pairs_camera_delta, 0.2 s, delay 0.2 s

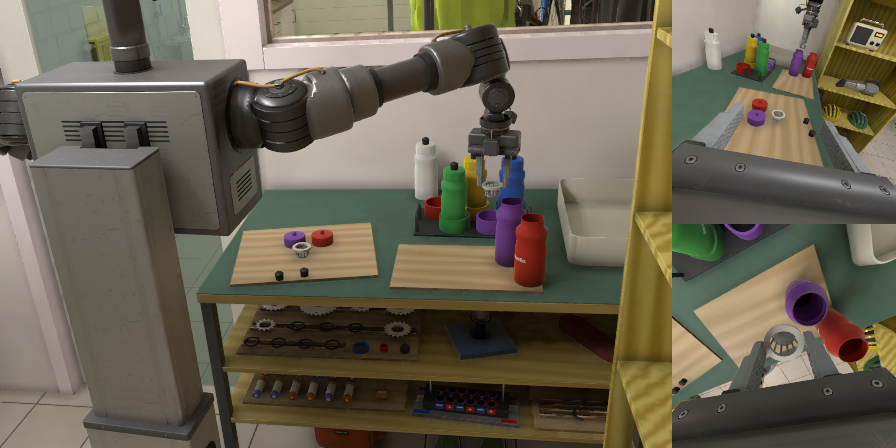R 365 -99 1626, 5 91 41, 92 11 -37, 48. L -338 -87 1766, 99 12 0, -6 42 -91, 96. Base. Camera 830, -7 -91 -41

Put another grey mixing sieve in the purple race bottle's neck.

R: position x=+47 y=+4 z=+5 rotation rx=-0.6 ry=-8.1 rz=-4.4 grip=-3 | L: position x=+0 y=+0 z=+0 | base forward=+0 left=+0 turn_left=+0.0
